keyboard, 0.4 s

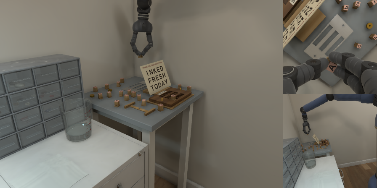R -5 203 1191, -8 100 -2, -100 -8 -1, 3, tips 0 -14 175, 15 7 175, -15 17 178. Base. Camera 409, 0 36 93, 100 1 0

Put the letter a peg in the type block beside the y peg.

> d38 r20 s53 q35 l1 x3 thumb 0 0 1 middle 0 1 1
